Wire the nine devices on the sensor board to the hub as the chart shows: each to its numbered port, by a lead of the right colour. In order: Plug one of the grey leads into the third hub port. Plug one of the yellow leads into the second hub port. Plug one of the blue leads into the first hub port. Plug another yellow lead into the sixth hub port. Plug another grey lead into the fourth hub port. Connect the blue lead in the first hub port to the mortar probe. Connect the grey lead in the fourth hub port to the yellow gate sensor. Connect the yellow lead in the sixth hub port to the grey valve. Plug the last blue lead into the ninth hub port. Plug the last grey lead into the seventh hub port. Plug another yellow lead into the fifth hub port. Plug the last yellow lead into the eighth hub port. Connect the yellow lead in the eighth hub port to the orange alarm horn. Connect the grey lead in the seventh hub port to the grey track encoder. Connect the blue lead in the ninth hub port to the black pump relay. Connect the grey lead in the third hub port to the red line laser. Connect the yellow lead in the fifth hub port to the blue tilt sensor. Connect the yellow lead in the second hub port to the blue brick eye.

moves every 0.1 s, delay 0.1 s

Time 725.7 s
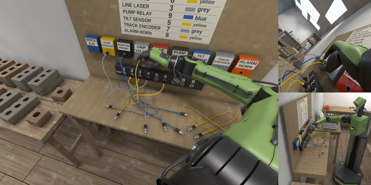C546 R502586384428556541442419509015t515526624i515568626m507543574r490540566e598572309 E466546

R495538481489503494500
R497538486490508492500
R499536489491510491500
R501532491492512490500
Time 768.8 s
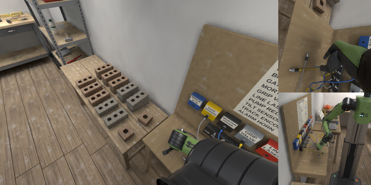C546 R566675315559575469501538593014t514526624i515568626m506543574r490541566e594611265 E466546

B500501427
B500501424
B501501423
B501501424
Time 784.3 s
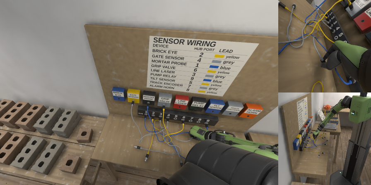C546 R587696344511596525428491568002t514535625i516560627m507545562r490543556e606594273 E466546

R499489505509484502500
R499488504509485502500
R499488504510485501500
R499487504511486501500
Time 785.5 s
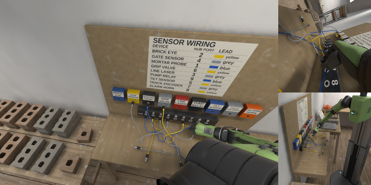C546 R584683350484576563404472509002t514535625i516560627m507545562r490543556e604595277 E466546

R499502508500502497500t503525490i504474488
Rt503528488i500471486
Rt506524490i493477489r500501499
Rt509516495i498482492m500501500
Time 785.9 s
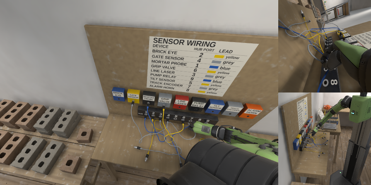C546 R584683353489576564404476512000t507538623i521557626m507545562r490543556e604596278 E466546

hold
hold
Rt510519494
hold
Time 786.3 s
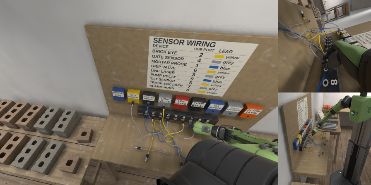C546 R584683353489576564404476512002t507535624i516558626m507545562r490544555e604596278 E466546

hold
hold
hold
hold
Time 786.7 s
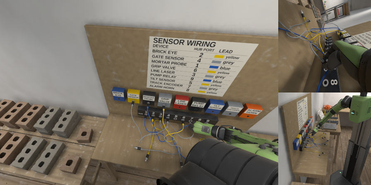C546 R584683353489576564404476512002t508535624i516558626m507545562r490544555e604596278 E466546

hold
hold
hold
hold
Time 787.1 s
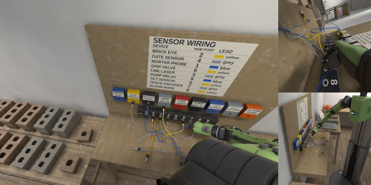C546 R584683353489576564404476512002t508535624i516558626m507545562r490544555e604596278 E466546

hold
hold
hold
hold
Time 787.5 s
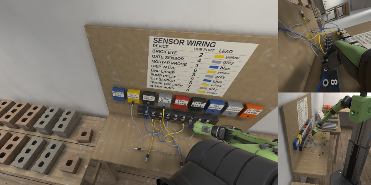C546 R584683353489576564404476512002t508535624i516558626m507545562r490544555e604596278 E466546

hold
hold
R502501502499502504500
R503501503498506509500
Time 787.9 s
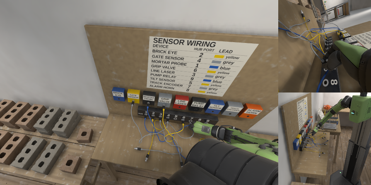C546 R584683353489576564404476512002t508535624i516558626m507545562r490544555e604596278 E466546

R503502503497508512500
R503502502497508514500
R502502501497507514500
R500502501497507513500
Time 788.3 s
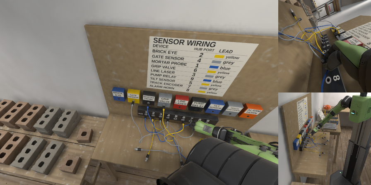C546 R585684354483577562411461522002t508535624i516558626m507545562r490544555e600601278 E466546

R499502500497506512500
R498502499498505510500
R498501500499503506500
R499500502
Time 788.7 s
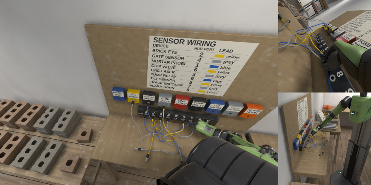C546 R585684354474575561421447532002t508535624i516558626m507545562r490544555e595607279 E466546

R500499502500501499500
hold
R500500500
hold
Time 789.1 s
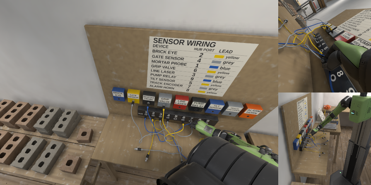C546 R585685355475575561422447533002t508535624i516558626m507545562r490544555e594608279 E466546

hold
hold
hold
hold
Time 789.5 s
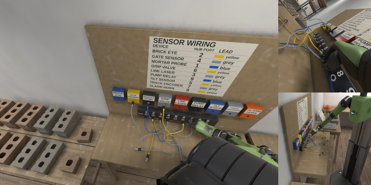C546 R585685355475575561422447534002t508535624i516558626m507545562r490544555e594608279 E466546

hold
hold
hold
hold
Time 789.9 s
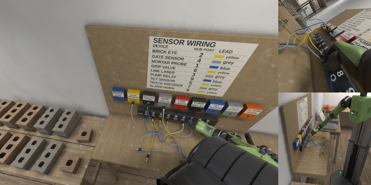C546 R585685355475575561422447534002t508535624i516558626m507545562r490544555e594608279 E466546

hold
hold
hold
hold
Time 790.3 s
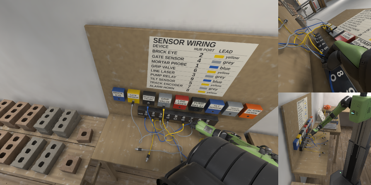C546 R585685355475575561422447533002t508535624i516558626m507545562r490544555e594608279 E466546

hold
hold
hold
hold
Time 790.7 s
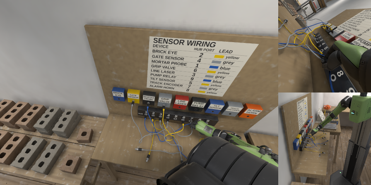C546 R585685355475575561422447533002t508535624i516558626m507545562r490544555e594608279 E466546

hold
hold
hold
hold
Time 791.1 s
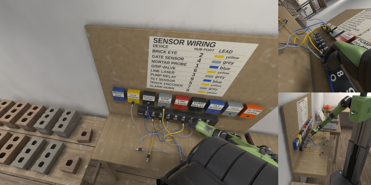C546 R585685355475575561422447533002t508535624i516558626m507545562r490544555e594608279 E466546

hold
hold
hold
hold
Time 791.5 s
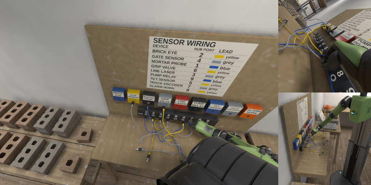C546 R585685355475575561422447533002t508535624i516558626m507545562r490544555e594608279 E466546

hold
hold
hold
R500500501501501504500
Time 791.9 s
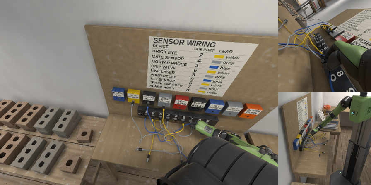C546 R585685355475575561422447533002t508535624i516558626m507545562r490544555e594608279 E466546

R499500503501503507500
R499500504
R500499505500501500500
R501500506500501497500
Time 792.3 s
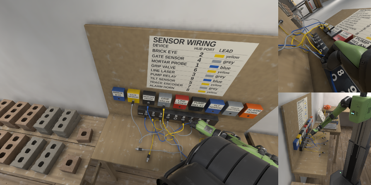C546 R584684356472573562427442535002t508535624i516558626m507545562r490544555e592610280 E466546

R501500505500501497500
R501500504t508524492i504477491
R501500503500500499500t509527490i505474489
Rt509530488i505471486
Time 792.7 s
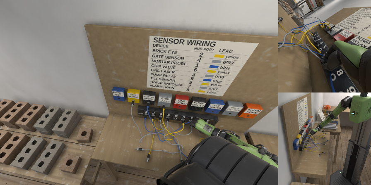C545 R585684358475574562425444536002t509535624i516558626m507545562r490544555e593609281 E466546

Rt509534485i505468483
Rt510537483i506465481
Rt511538481i507464479
hold
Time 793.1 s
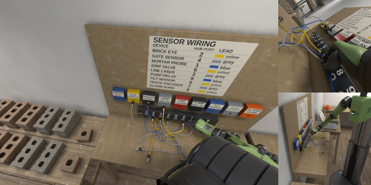C546 R585685358475574562425444536001t508535624i517557626m507545562r490544555e593609281 E466546

hold
hold
hold
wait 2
R498499502501498496500
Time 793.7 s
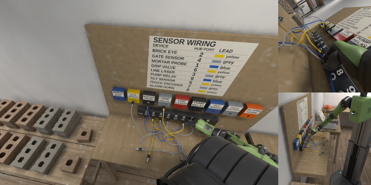C546 R585685358475574562425445536001t507535624i517556626m507545562r490544555e592609281 E466546

R497499502502496492500
R497499502503495489500
R497499502503495487500
R497499502503494487500
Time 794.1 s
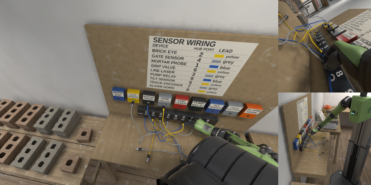C546 R585685358481575563417453530001t508535624i517556626m507545562r490544555e596605279 E466546

R497499501503495488500
R497499501503495490500
R497498501502496492500
hold
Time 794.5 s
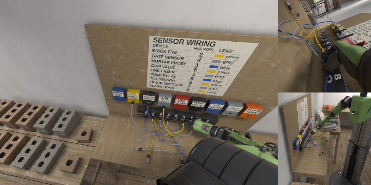C546 R585685358488575565409465523002t510534624i516556626m507545562r490544555e599602279 E466546

hold
hold
hold
hold
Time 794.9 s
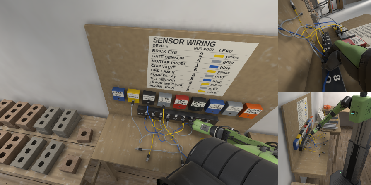C546 R585685358490575565408468522002t510534624i516556626m507545562r490544555e600601278 E466546

hold
hold
hold
hold
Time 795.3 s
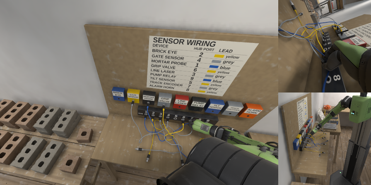C546 R585685358490575565408468522002t510534624i516556626m507545562r490544555e599601278 E466546

hold
hold
hold
hold
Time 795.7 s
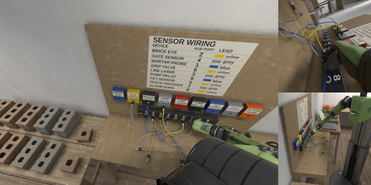C546 R585685358490575565408468522002t510534624i516556626m507545562r490544555e599601278 E466546

R498498505501500498500t509540481i507464479
R498497508501500497500
R498497511501501497500
R498497513501501497500t508541480i507463478
